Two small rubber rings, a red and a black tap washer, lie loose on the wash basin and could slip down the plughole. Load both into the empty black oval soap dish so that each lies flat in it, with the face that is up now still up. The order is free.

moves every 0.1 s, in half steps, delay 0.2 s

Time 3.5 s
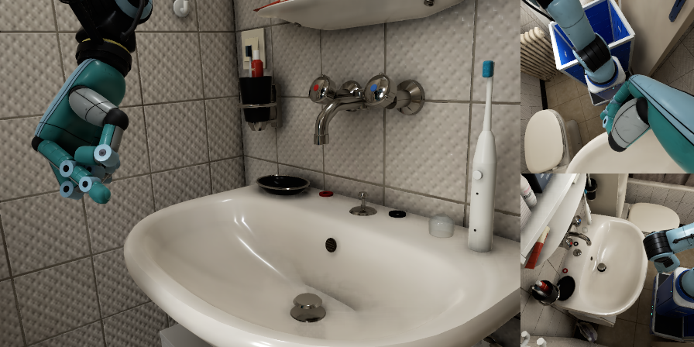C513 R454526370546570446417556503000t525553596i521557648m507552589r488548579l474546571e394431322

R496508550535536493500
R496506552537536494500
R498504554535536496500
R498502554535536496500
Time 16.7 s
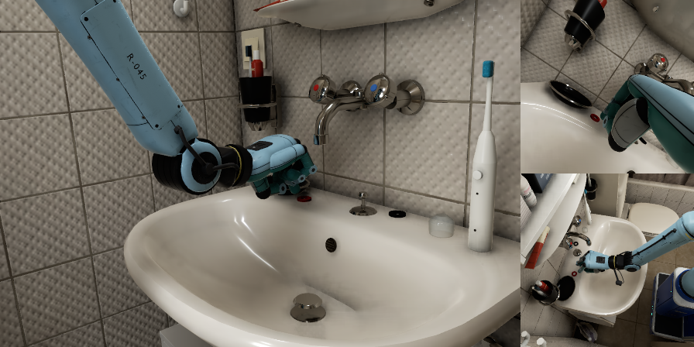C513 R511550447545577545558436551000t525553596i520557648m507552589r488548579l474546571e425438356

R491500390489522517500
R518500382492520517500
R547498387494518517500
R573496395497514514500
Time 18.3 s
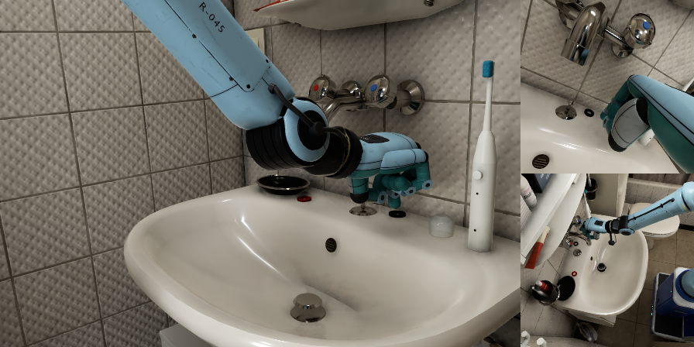C513 R549548416536586537578451538000t525553596i520557648m507552589r488548579l474546571e436438347

hold
R501502510504506496500
R504504518508510491500
R509508534514518486500
R513512544515522482500
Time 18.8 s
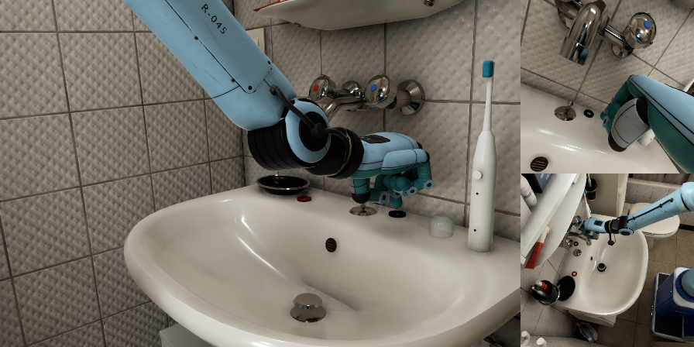C513 R549548417538585537578449537000t525553596i520557648m507552589r488548579l474546571e437439348

R515516551515524482500
R515516551513522482500
R513520547510518484500
R512522540506514489500
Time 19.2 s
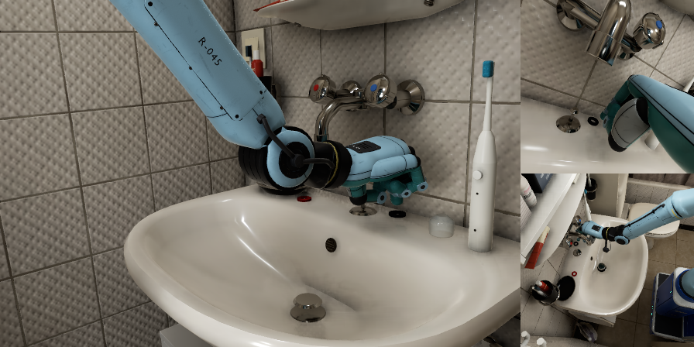C513 R552550424550577539576440523000t525553596i520557648m507552589r488548579l474546571e442443356

R509522528504510493500
R506522517
R503518508
R501514504
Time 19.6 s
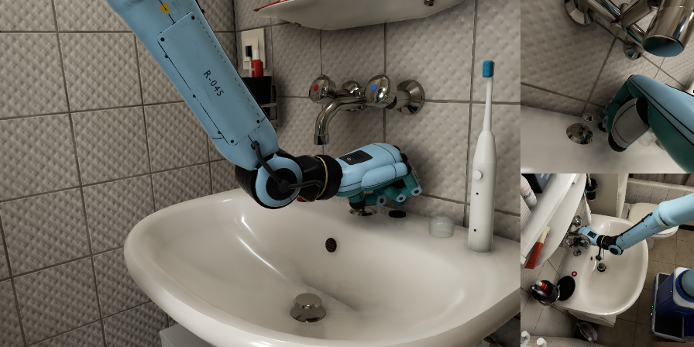C513 R554553430557573538574434515000t525553596i520557648m507552589r488548579l474546571e446447363

hold
R500504500
hold
hold
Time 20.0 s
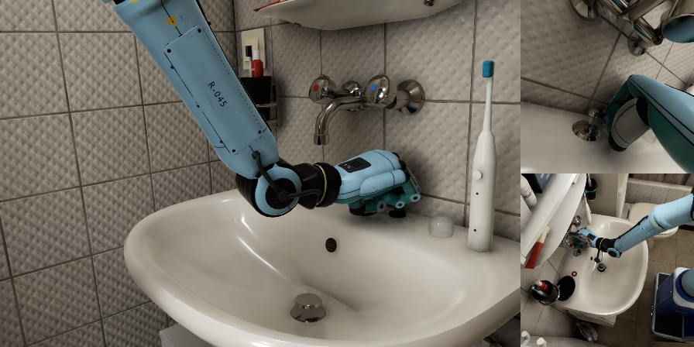C513 R554555431558572538574434514000t525553596i520557648m507552589r488548579l474546571e447448364

R499502493
R498502484
R496502473
R494502463
R490502453
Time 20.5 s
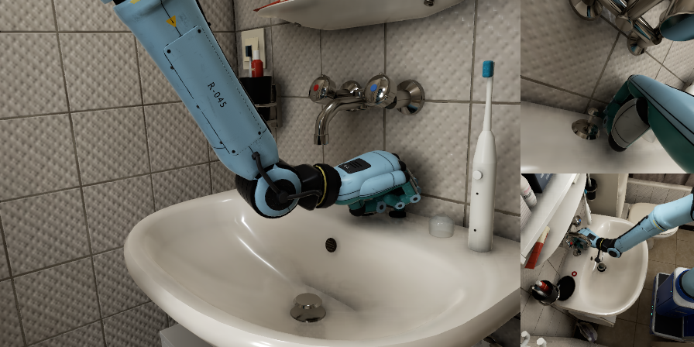C513 R554555430558572538574434514000t525553596i520558648m507552589r488548579l474546571e447447363

R488500449
R488498449
R487498453
R488498463
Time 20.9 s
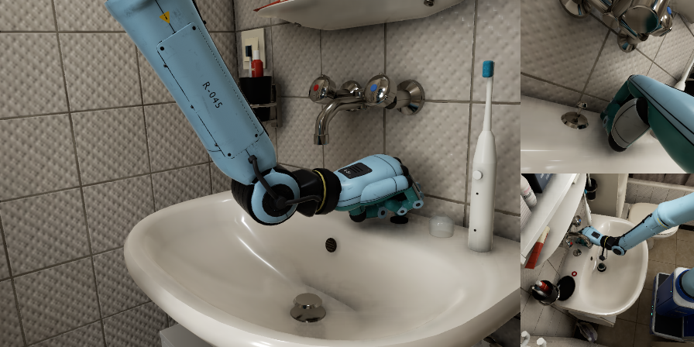C513 R552556422558572538574434514000t525553596i520557648m507552589r488548579l474546571e445446359

R490498470
R494492483
R497484492
R499476496497496503500
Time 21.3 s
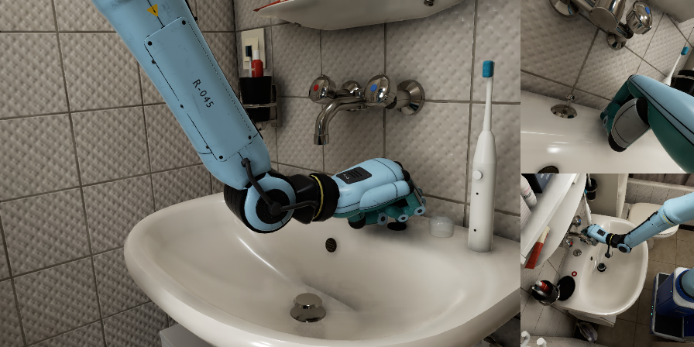C513 R551555416558572538574434514000t525553596i520557648m507552589r488548579l474546571e444445356

R497470492493490507500
R493466487490482513500
R490466482486476517500
R487470479480470520500
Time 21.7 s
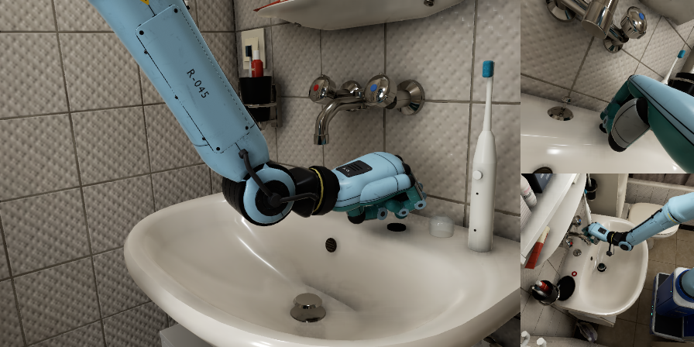C513 R550552415555574538575436518000t525553596i520557648m507552589r488548579l474546571e440442352

R486472475478466520500
R484476473473464519500
R484480473472464517500
R486482475472464514500
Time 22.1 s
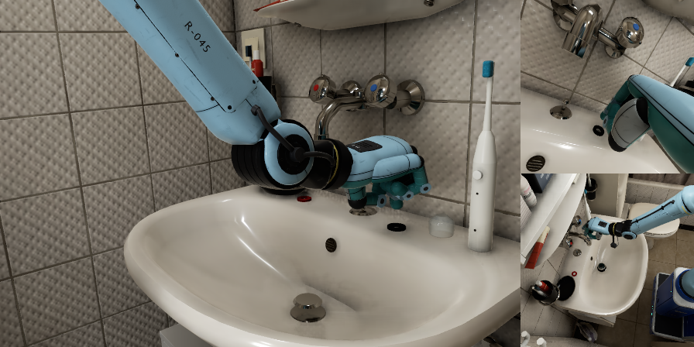C513 R547547412540583538576447537000t525553596i520557648m507552589r488548579l474546571e434438345

R487486476473466513500
R489488480477470511500
R490492485483476509500
R494496489489484506500
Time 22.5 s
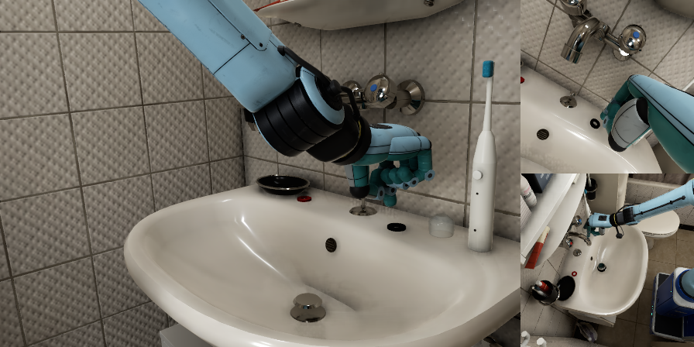C513 R544545408527591531570460559000t525553596i520557648m507552589r488548579l474546571e431435341

hold
hold
hold
hold
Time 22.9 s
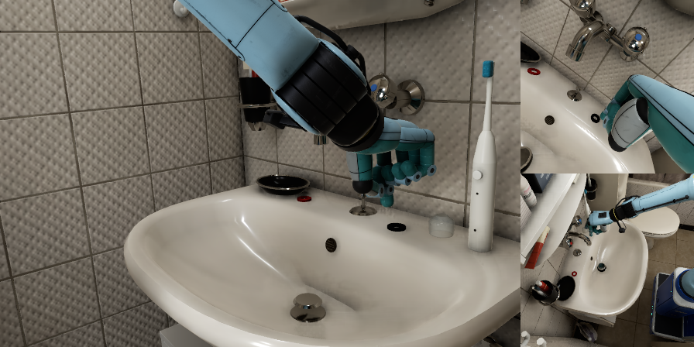C513 R543544406521594527566466567000t525553596i520557648m507552589r488548579l474546571e432435341

hold
Rt500500507i499508502
Rt498494529i497529505
Rt495469549i496545504
Rt493441543i498555499l501500500
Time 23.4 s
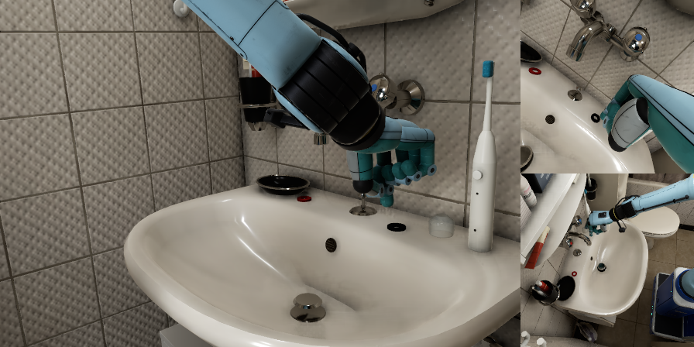C513 R543544406521594527565466567000t525553600i520560649m507552589r488548579l474546571e432435341

Rt495445522
Rt498464502i501524495
Rt500486497
Rl501501500
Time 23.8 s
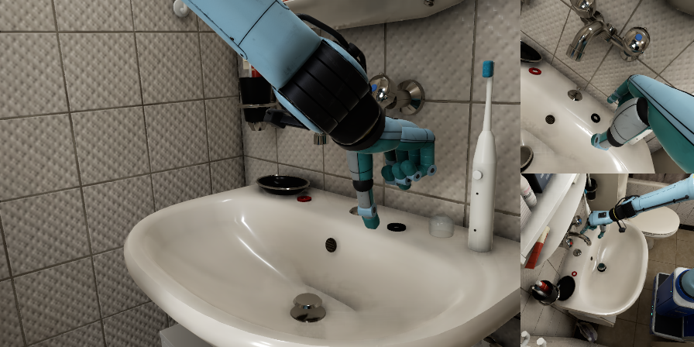C513 R543544406521594527565466567071t518496649i517617650m507552589r488548579l474546571e432435341

hold
Rt500505501i500499501
Rt500509501i500495501
Rt500512501i500492501
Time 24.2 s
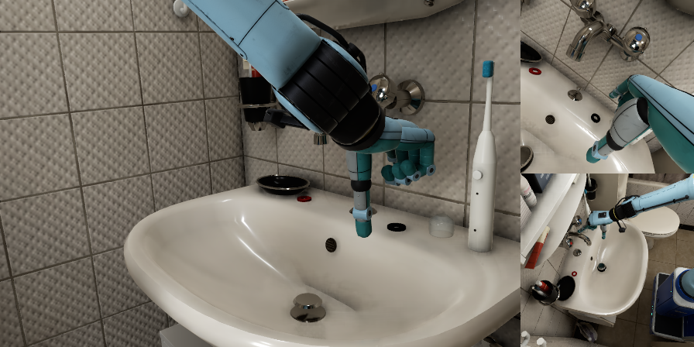C513 R543544406521594527565466567082t518488647i518624648m507552589r488548579l475547571e432435341

Rt500511500i500491501
Rt499511500i500490500
Rt499511500i500490500
Rt500511500i500490500
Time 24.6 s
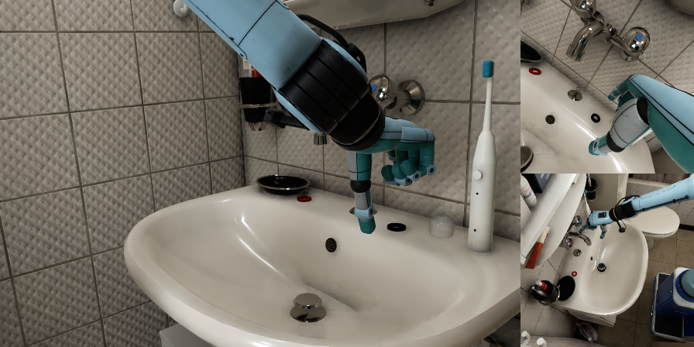C513 R543544406521594527565466567063t519502648i518614649m507552589r488548579l475547571e432435341

Rt500511500i500490500
Rt500511500i500489500
Rt500510500i500489500
Rt500509500i500489500
